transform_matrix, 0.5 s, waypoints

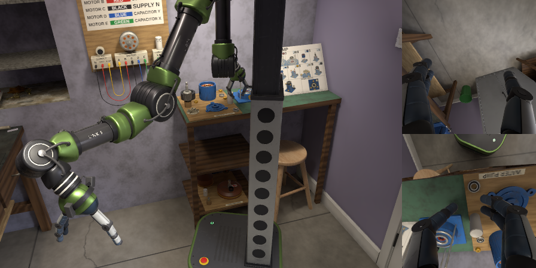R 40 -468 102, -1 0 -100, 91 41 -1, 41, tips 0 -30 146, 12 29 146, -12 29 147. L 298 724 208, 0 0 -100, -100 0 0, 126, tips 0 75 145, 12 -74 147, -12 -74 147. Base. Camera -110 1235 806, 19 -85 -49, -98 -19 -5
right matrix: -0.411 0.911 -0.009 0.040 0.911 0.411 -0.005 -0.468 -0.001 -0.010 -1.000 0.102; gripper: 0.041; thumb: 0.000 -0.030 0.146; index: 0.012 0.029 0.146; middle: -0.012 0.029 0.147
left matrix: 0.001 -1.000 -0.002 0.298 -1.000 -0.001 -0.002 0.724 0.002 0.002 -1.000 0.208; gripper: 0.126; thumb: 0.000 0.075 0.145; index: 0.012 -0.074 0.147; middle: -0.012 -0.074 0.147
base: 0.000 0.000 0.000

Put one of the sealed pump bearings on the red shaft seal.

right matrix: -0.423 0.906 -0.001 0.046 0.906 0.423 0.002 -0.448 0.002 0.000 -1.000 0.032; thumb: 0.000 -0.029 0.145
left matrix: 0.001 -1.000 -0.001 0.298 -1.000 -0.001 -0.001 0.724 0.001 0.001 -1.000 0.208
